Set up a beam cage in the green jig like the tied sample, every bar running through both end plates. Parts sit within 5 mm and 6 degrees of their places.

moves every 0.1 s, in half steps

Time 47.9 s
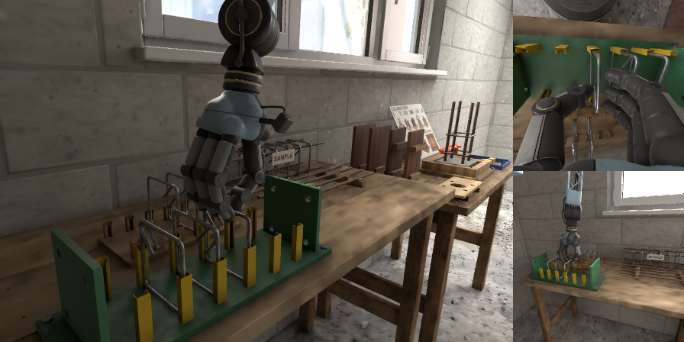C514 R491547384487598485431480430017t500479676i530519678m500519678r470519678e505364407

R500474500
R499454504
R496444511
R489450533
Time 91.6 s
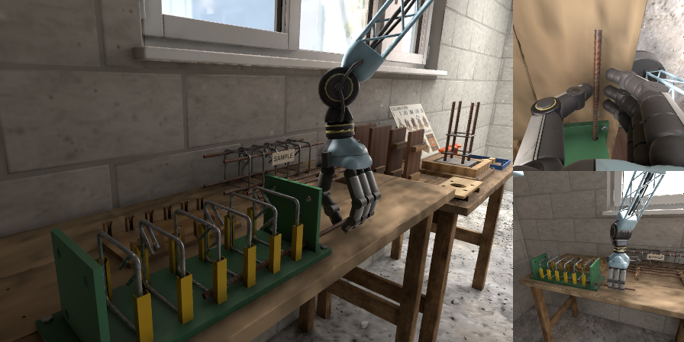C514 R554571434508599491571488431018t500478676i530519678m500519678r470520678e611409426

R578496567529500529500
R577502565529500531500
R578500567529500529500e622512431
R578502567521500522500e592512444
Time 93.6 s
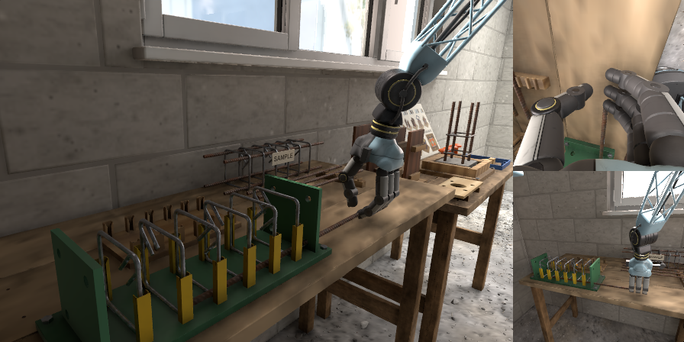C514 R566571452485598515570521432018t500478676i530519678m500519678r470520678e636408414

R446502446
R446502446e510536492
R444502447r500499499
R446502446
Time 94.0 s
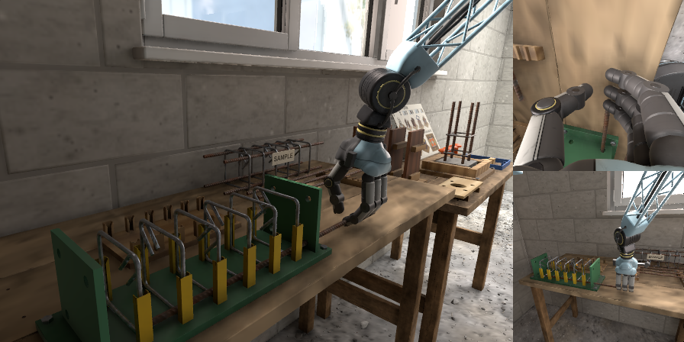C514 R555571441485598515570521432018t500478676i530519678m500519678r470520678e638415412

R446502448
R456500456
R466502464
R477500476
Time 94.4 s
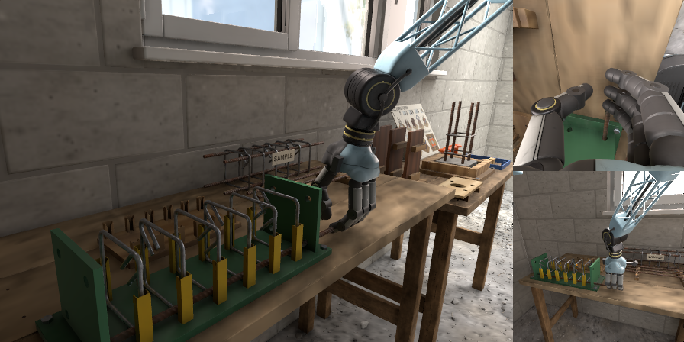C514 R546571432485598515570521432018t500478676i530519678m500519678r470519677e637421413

R482500483r500500501e502514498
R490500492
hold
hold
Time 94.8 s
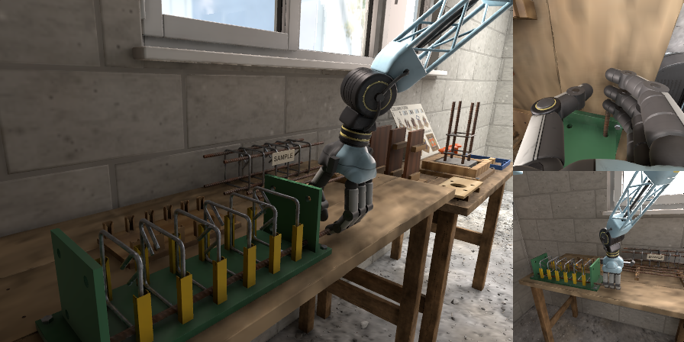C514 R544571431485598515570521432018t500478676i530519678m500519678r470519678e637423412

hold
R494500493
R489500486
R479500476
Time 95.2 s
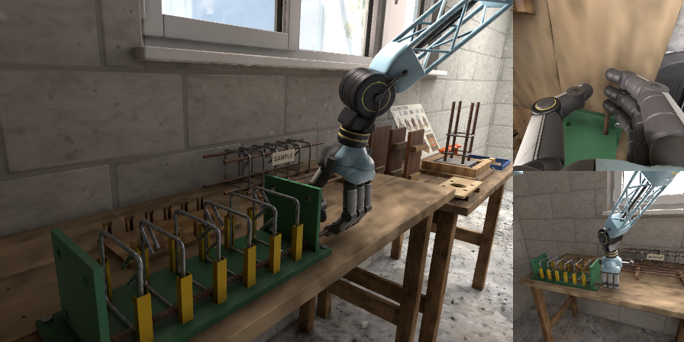C514 R543571429485598515570521432018t500478676i530519678m500519678r470519678e637423412

R473500471
R474500473
R482500481
R490500490r500501499
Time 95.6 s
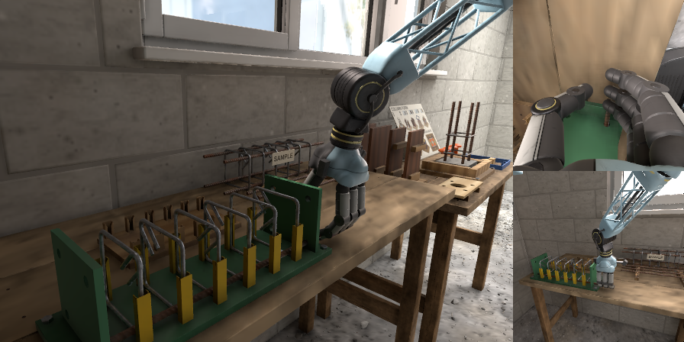C514 R538571425485598515570521432018t500478676i530519678m500519678r470519678e635426413

hold
hold
hold
hold
Rr500500501
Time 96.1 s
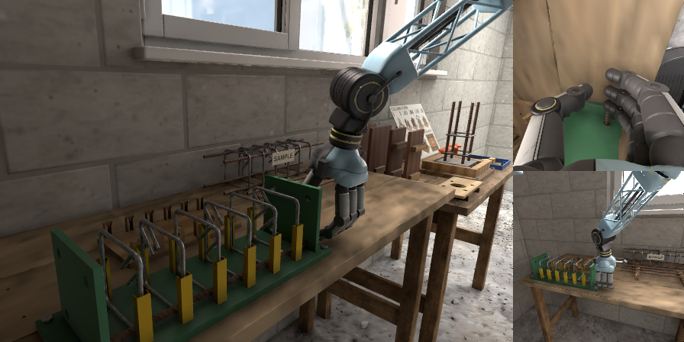C514 R538571424485598515570521432018t500478676i530519678m500519678r470520677e635427413

R505496505t500499500i500501500m500501500
R513492514
R525486530e512472498
R534480552e508458500
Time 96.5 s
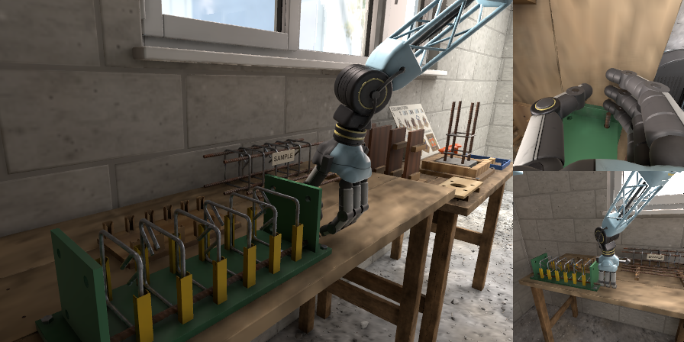C514 R542569428485598515570521432019t500478676i530520678m500520678r470520678e636424413

R533478577e492444512
R520480596498500500500e467444526
R506484607e452448533
R501484612498500498500e444454534
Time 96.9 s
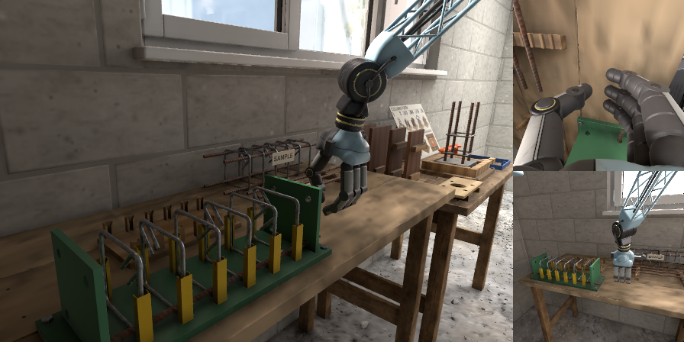C514 R545566448485598514570520432020t500478676i530520678m500520678r470520678e631413417

R501486610e447466532
R501486610500502498500e452480526
R501486612e461492520
R501490610500500498500e468514515
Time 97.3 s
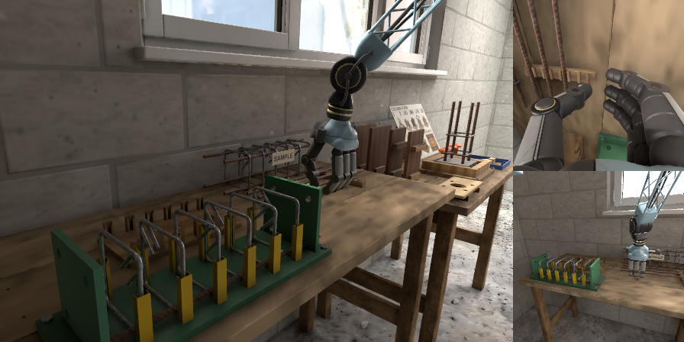C514 R545563471486598513570518431020t500478676i530520678m500520678r470520678e621408422

R507492609500500498500e479524508
R510496606e485536505
R518502603e483542506
R520508594e486552503
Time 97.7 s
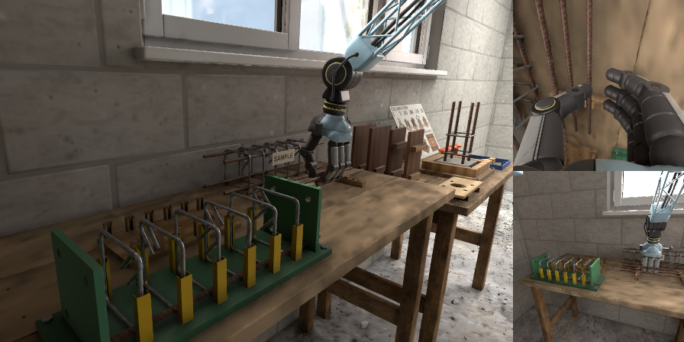C514 R548563493487599511570517431020t500477676i530520678m500520678r470520678e617415424

R519508578
R515508552
R508504529
hold
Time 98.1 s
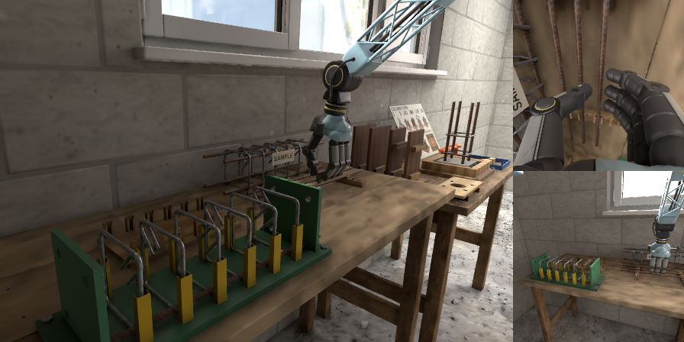C514 R550564503487598512570517431020t500477676i530520678m500520678r470520678e615423424

hold
hold
R505506503
R510516508
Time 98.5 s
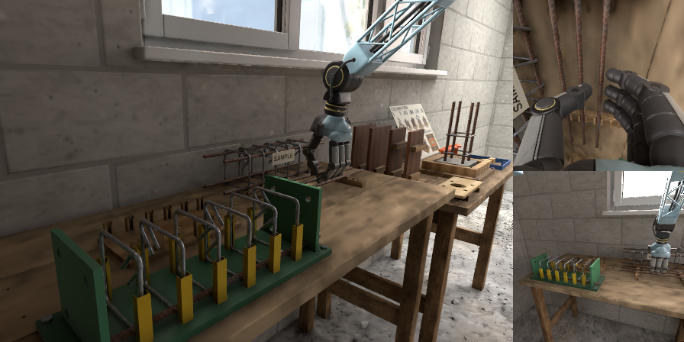C514 R551565503487598512570518431020t500477676i530520678m500520678r470520678e615423424

R515528513
R515534515500498498500t500501500i500498500m500498500r500498500
R513532512t500504500i500495500m500495500r500494500
R508522509m500495500
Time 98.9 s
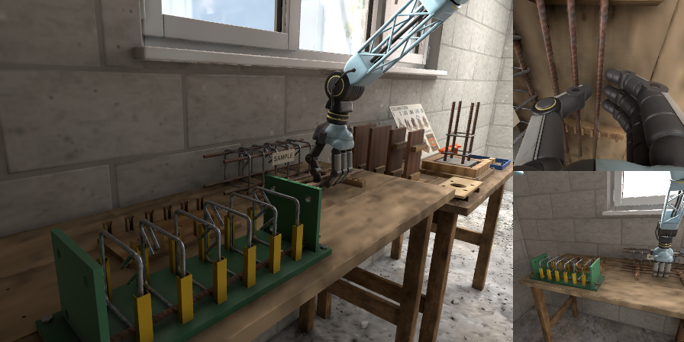C514 R554571506488599512571517432015t500479676i530518678m500518678r470517678e613430424

R507512503t500504500i500495500m500494500r500494500
R502502502t500504501i500495500m500494500r500494500
Rt500504501i500495500m500494500r500494500
Rt500499500i500495500m500494500r500494500
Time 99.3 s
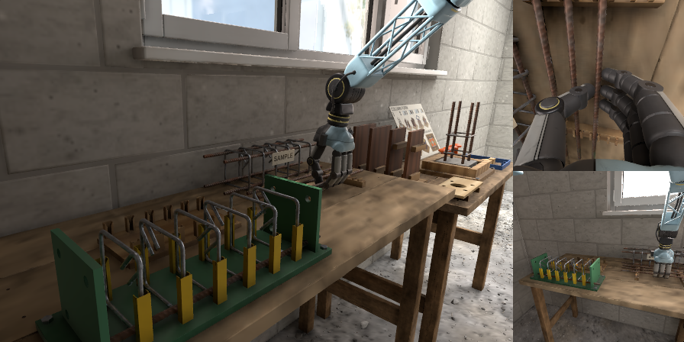C514 R554572506488599512571517432007t500482677i530513678m500512679r470512679e613431423

R500500500t500502499i500499499m500498499r500498499
Rt500512495i500495498m500495497r500494497
Rt500523490i500492496m500491495r500490495
Rt500529486i500488495m500487494r500486494
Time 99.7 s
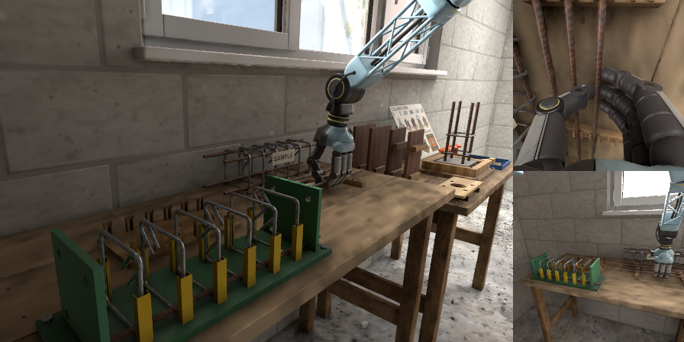C514 R554572506488599512571517432005t500483676i530511678m500511678r470511678e613431423

Ri500487494m500486494
Rt500526487r500485493
R500496500
R500486500
R500472498
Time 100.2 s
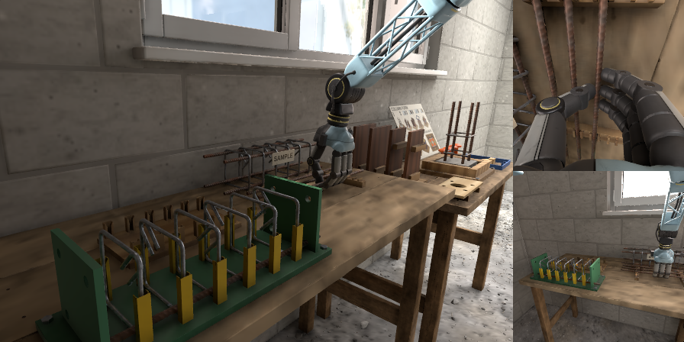C514 R554572506488599512571517432004t500484676i530511678m500511678r470511678e613431423

R504456489
R509448476498500498500
R515460454493500495500
R518480433490500492500
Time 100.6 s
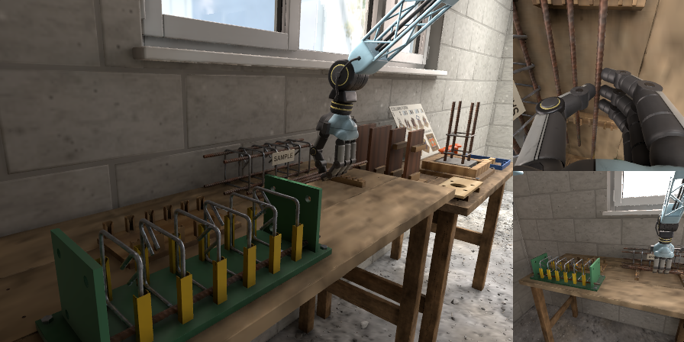C514 R556563502489599511571515431004t500484676i530511678m500511678r470511678e617421423

R526496413490500490500
R531498404487500488500
R523506399488500490500
R508516404490500492500
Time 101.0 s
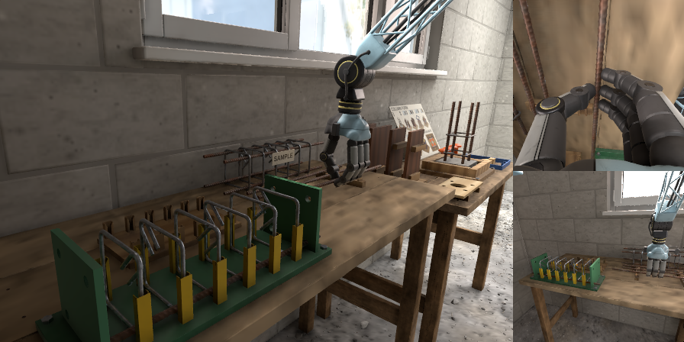C514 R562563483497600504572505430004t500484676i530512678m500511678r470510678e621412422

R489532419492500493500
R475538438495500495500
R470534457
R478522474
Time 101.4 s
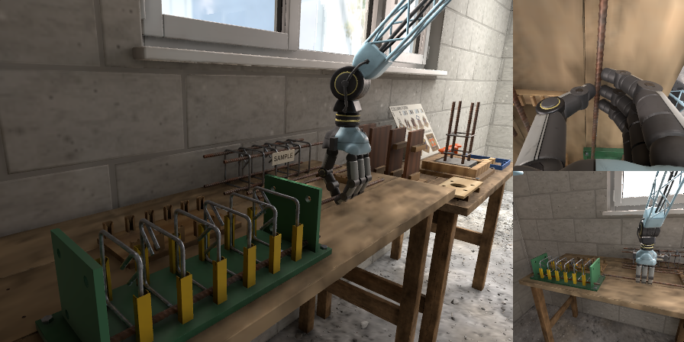C514 R559570470500600500572500430004t500484676i530512678m500511678r470510678e618413424

R490508490
R497502495
hold
hold
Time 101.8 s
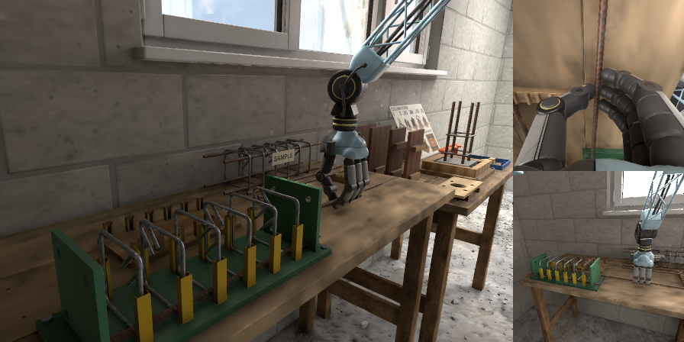C514 R557572467500600500572500430004t500484676i530512678m500511678r470510678e617413424

R496500493e507506496
R492502483e502506500
R482500473
R469498468
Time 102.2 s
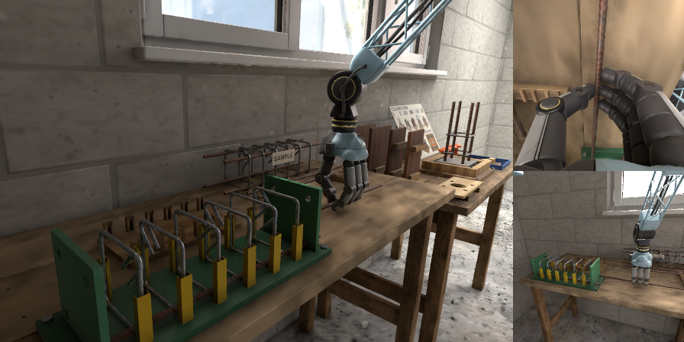C514 R555572465500600500572500430004t500484676i530512678m500511678r470510678e617414424

R452496455
R438496442498500498500
R433496436496500499500
R433498436493500497500e456506515
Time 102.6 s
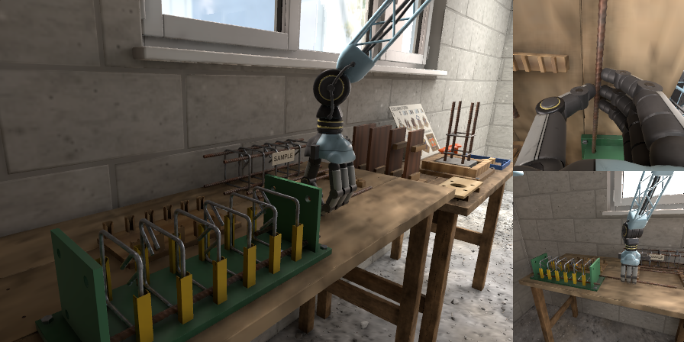C514 R544572454500600499572499430004t500484676i530511678m500511678r470511678e610412427

R436500440491500496500e460514513
R438502442487500495500e452514514
R442502447486500493500e452518512
R444504449484500493500e452518512
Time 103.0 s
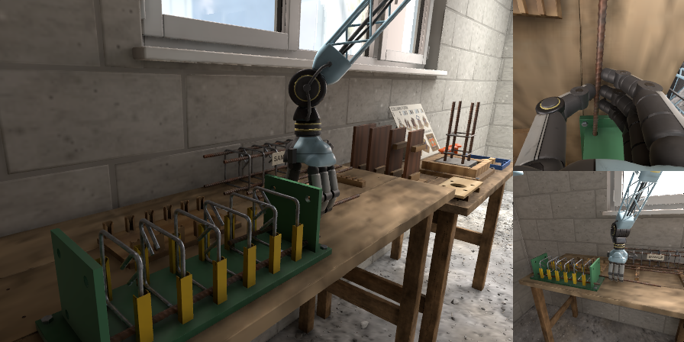C514 R531573441505600491572491431004t500484676i530511678m500511678r470511678e600415429

R454500459489500496500e465518507
R469502470491500498500t500520491i500490496m500489496r500489495e473510506
R485498485t500507498i500497499m500496499r500496499e484502503
Rt500499500i500501500m500501500r500501500e496502501
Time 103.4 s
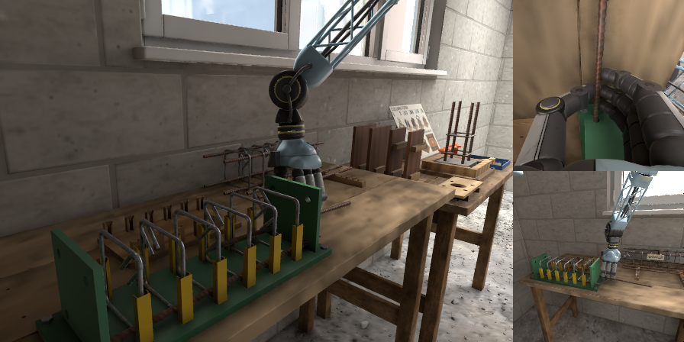C514 R525573435507599485571485432005t500484676i530512678m500511678r470511678e594417431

hold
Ri500501500
Rt500500499m500501499r500501499
Rt500498500i500503500m500503500r500503500
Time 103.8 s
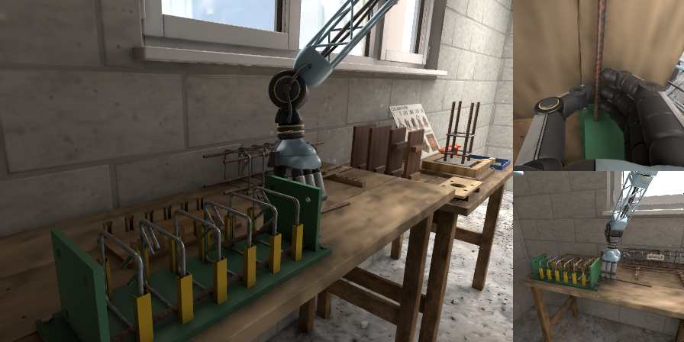C514 R525573435507599485571485432009t500481676i530513678m500513678r470513678e594417431

Rt500494500i500507500m500509500r500509500
Rt500493499m500507500r500511500
Rt500496500r500511500
Rt500499500r500503500
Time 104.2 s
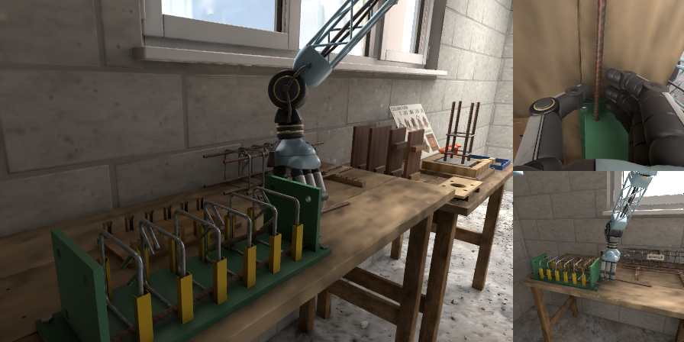C514 R524573435507599485571485432021t500476676i530520678m500520678r470523678e594417431

Rt500501500r500499500
Rr500497500
Rt500501500
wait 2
R507500505502500500500
R515500513504500501500
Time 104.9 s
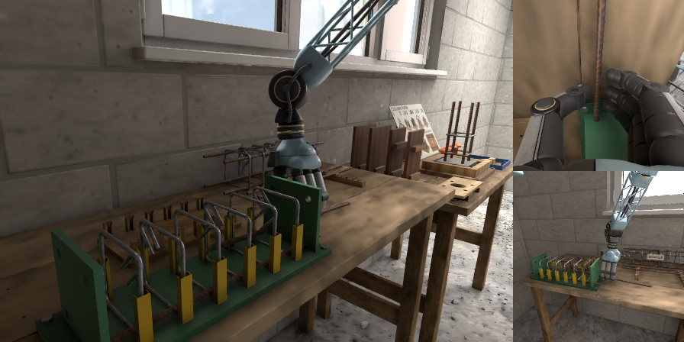C514 R525573435507599485571485432021t500477676i530520678m500521678r470521678e594417431

R528500527507500503500
R539502539509500502500
R546502545511500504500
R546502541513500503500e539492490
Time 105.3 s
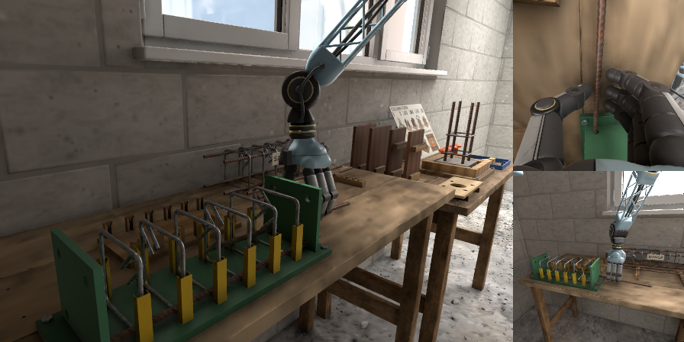C514 R531573441506599490572489431021t500477676i530520678m500521678r470521678e599415430

R535502531e533492491
R523502520506500501500
hold
R500498502
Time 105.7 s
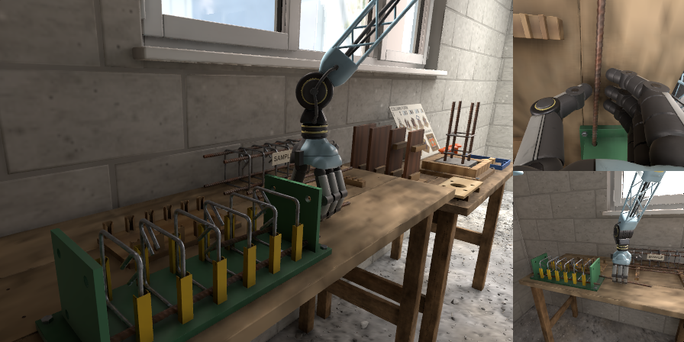C514 R537574447504600496572494431021t500477676i530520678m500521678r470521678e603414429

hold
hold
R498502502t500502500i500498500m500498500r500498500
R499504504t500505500i500495500m500495500r500495500
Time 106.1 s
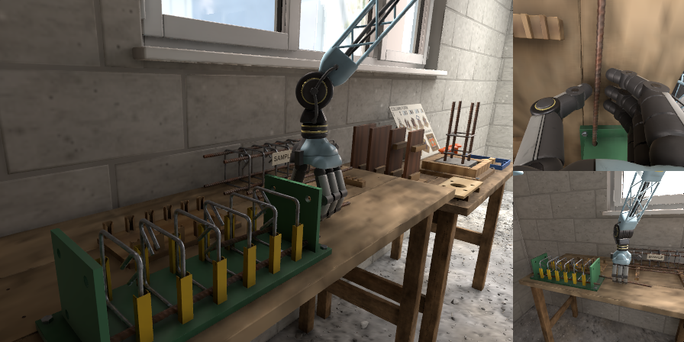C514 R537574447504600496572494431020t500477676i530520678m500521678r470521678e603414429

Rt500505500
Rt500505500i500495500m500495500r500495500
R500500500t500505500i500495500m500495500r500495500
Rt500505500i500495500m500495500r500495500
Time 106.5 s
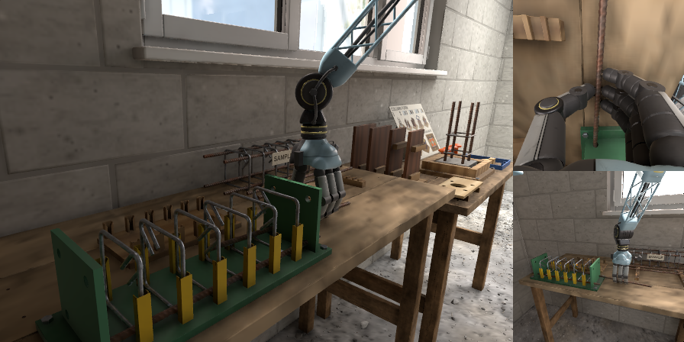C514 R537574448504600496572494431009t500482676i530514678m500515678r470515678e603414429

Rt500501500i500498500m500495500r500495500
Rt500503498i500498499m500498499r500498499
Rt500511496i500495498m500495498r500495498
Rt500518492i500491496m500492496r500492496
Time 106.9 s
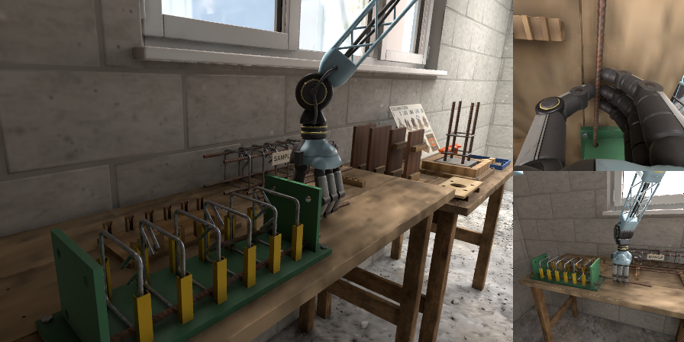C514 R537574448504600496572494431006t500484676i530513678m500513678r470512678e603414429

R495498495498500498500t500520491i500490496m500491496r500491496
R490496492495500495500m500490496r500490496
R480492484487500488500
R473490477482500483500i500490496
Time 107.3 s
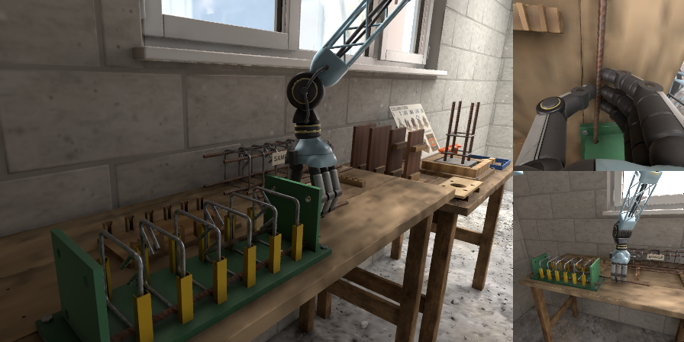C514 R535573445509599490571487431005t500485676i530512678m500512678r470512678e599415430

R465490469481500479500
R460490466481500479500
R455492461482500481500
R453496461483502485500
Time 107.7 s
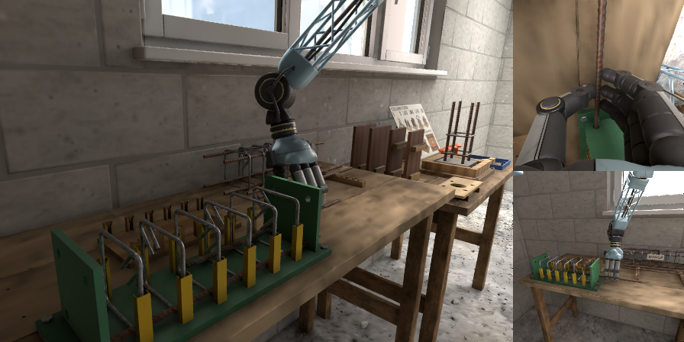C514 R527572438523595478568468434005t500485676i530512678m500512678r470513678e585418432

R462498465488502490500
R476498474492502493500
R491498486
R497500495498502500500t500514494i500493498m500493497r500492497
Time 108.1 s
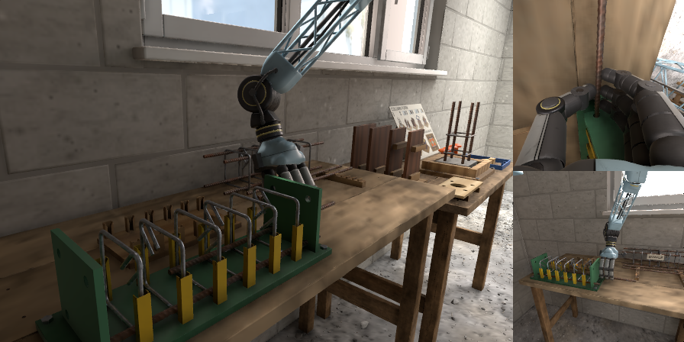C514 R523572433527593474566462435005t500485676i530512678m500512678r470513678e578420433

Rt500505498i500498499m500497499r500497499
Rt500499500i500501500m500501500r500501500
hold
Rt500499500i500501500m500501500r500501500
Ri500501500m500501500r500501500
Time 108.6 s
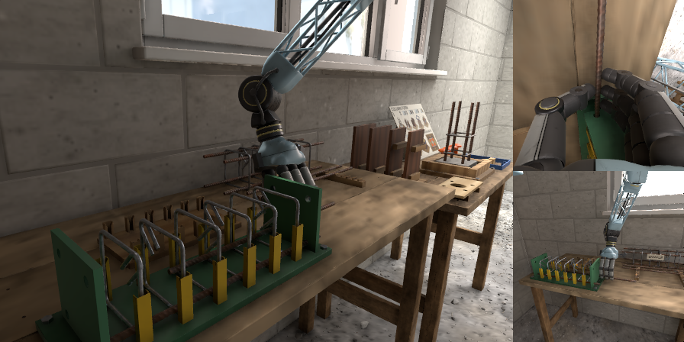C514 R522572433526593473566463434009t500482676i530514678m500514678r470514679e578421433

Rt500497500i500503500m500503500r500503500
Rt500495500i500505500m500505500r500505500
hold
Rt500498500r500503499
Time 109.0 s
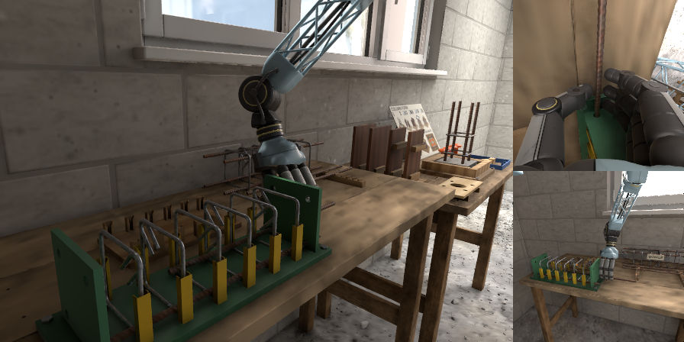C514 R523572433526593473566463434018t500478676i530518678m500519678r470519679e578421433

Ri500502500
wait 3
R510498510502500502500
R521496522505498505500
R541494540510498508500e554484495
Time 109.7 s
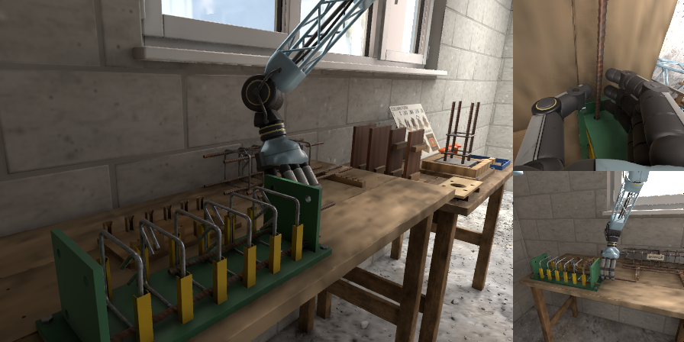C514 R524572435525594475566465434018t500478676i530520678m500519678r470519678e581420433

R556494553511498512500e570480491
R572496569510498510500e575482488
R580498577508498509500
R583500581506500507500
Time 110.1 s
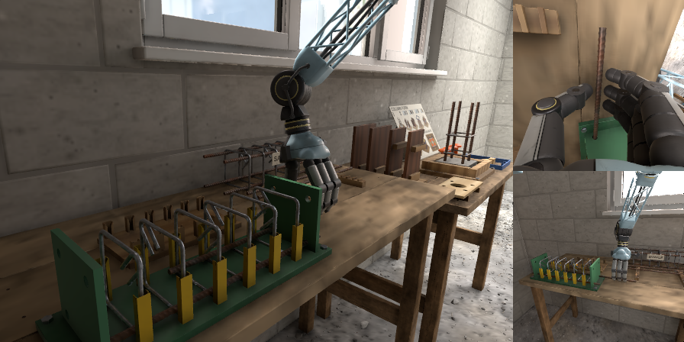C514 R538571449518597482570474433018t500478676i530520678m500519678r470519678e594417431

R583498583506502507500
R582498577502500510500
R576500568496500511500
R557502549492500512500
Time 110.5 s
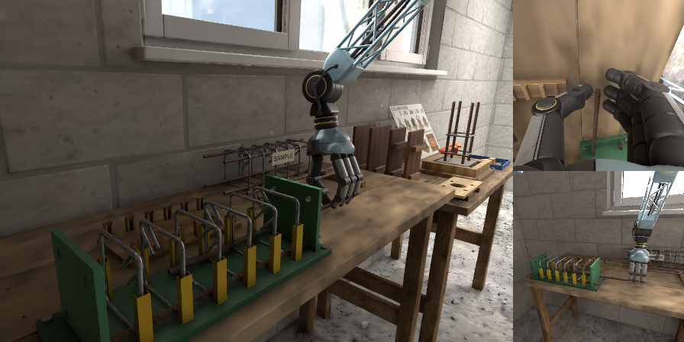C514 R554571465512598482571479433018t500478676i530520678m500519678r470519678e607419427

R535502531492500510500
R517500513
R505500503
hold
